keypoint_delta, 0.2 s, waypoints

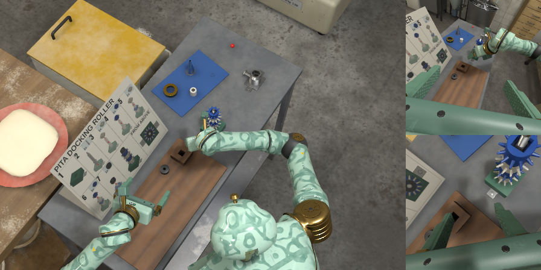R -18 1796 859, -18 88 44, 95 4 31, 71. L -162 1555 586, 34 50 80, 93 -5 -37, 110. Base. Camera 1910, 0 90 44, 100 0 0

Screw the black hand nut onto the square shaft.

R421510487530524456524522432 L500500500500500499500500500 B500500500
